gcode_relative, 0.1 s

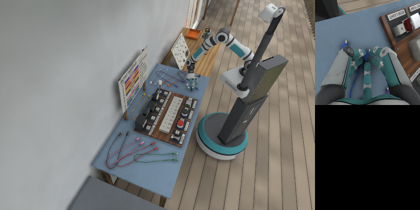R 328 375 830, -58 21 -79, 56 81 -19, 27, tips 0 -22 147, 21 -7 147, 13 17 147, -13 18 147, -20 -7 147. Base. Camera -714 1430 2196, 55 -35 -76, -49 -87 4

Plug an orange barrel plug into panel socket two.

G91 G1 X-0.7 Y0.0 Z-2.6 A0.0 B0.0 C0.0 S18.4
M100 (thumb) 0.0 3.6 0.0
M100 (index) -3.5 1.6 0.0
M100 (middle) -2.0 -3.1 0.0
M100 (ring) 3.0 -3.8 0.1
M100 (little) 3.0 1.1 0.0
